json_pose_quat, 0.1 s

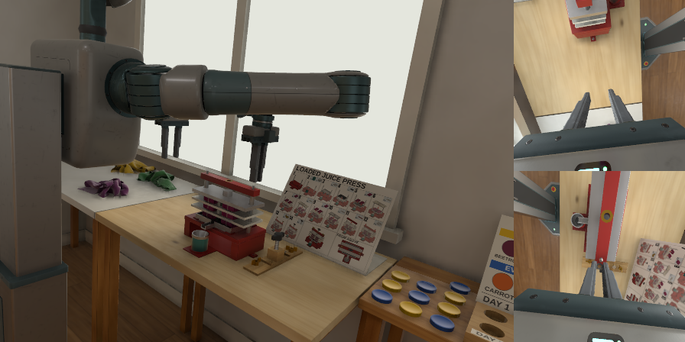R 460 -259 267, -1 0 -100, 100 -3 -1, 14. L 465 181 251, 0 0 -100, -100 1 0, 44. Base. Camera -417 -927 542, 78 59 -22, 62 -77 11
{"right": {"position": [0.460, -0.259, 0.267], "rotation": [0.001, -0.718, -0.696, 0.004], "gripper": 0.014}, "left": {"position": [0.465, 0.181, 0.251], "rotation": [0.001, 0.704, -0.710, 0.000], "gripper": 0.044}, "base": [0.000, 0.000, 0.000]}

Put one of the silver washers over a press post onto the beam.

{"right": {"position": [0.463, -0.250, 0.256], "rotation": [0.003, -0.718, -0.696, 0.000], "gripper": 0.000}}
